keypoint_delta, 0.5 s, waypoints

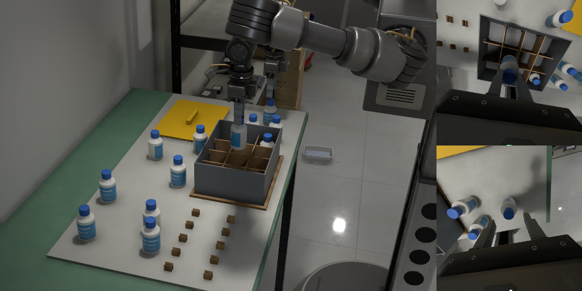R 201 839 1745, 0 100 0, 27 0 96, 60. L 74 755 1387, 1 100 0, 26 0 97, 26. Base. Camera 1824, 1 52 85, 100 -2 0

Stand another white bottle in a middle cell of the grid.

R500520500502500511495501487 L500567499496499493500499510 B500500500
